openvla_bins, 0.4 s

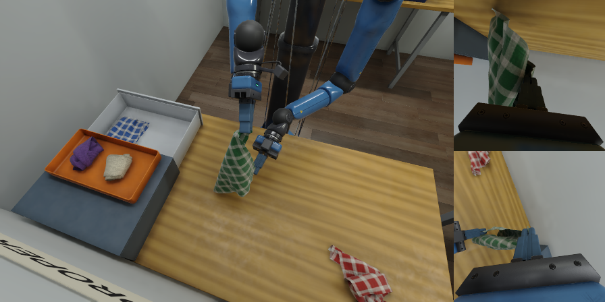R 49 -59 578, -2 99 13, -42 11 -90, 2. L 101 71 801, -48 87 -13, 85 43 -30, 2. Base. Camera 885, -4 -54 -84

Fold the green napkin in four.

124 128 129 128 83 120 8 135 114 124 144 136 137 8 128 128 128
